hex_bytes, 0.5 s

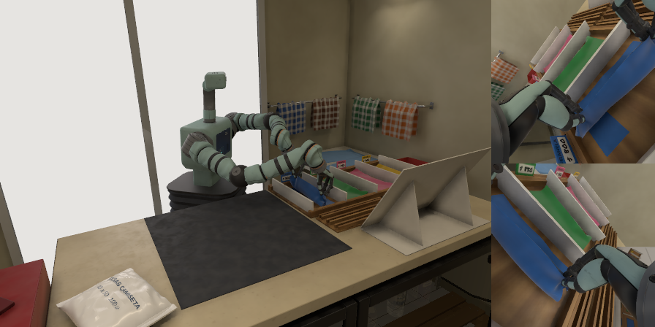R 291 535 1234, -9 99 -5, 90 10 43, 0, tips 12 29 105, 18 39 104, 3 36 104. L 210 521 1397, -9 100 -3, -94 -10 -32, 0, tips 13 -28 104, 18 -38 104, 3 -36 105. Base. Camera 589, -2 31 95, 100 5 0

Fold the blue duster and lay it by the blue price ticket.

7F98C272D76E8047E5FE18008008008008008008008008007F86896488DD809800FFC800800800800800800800800800800800800
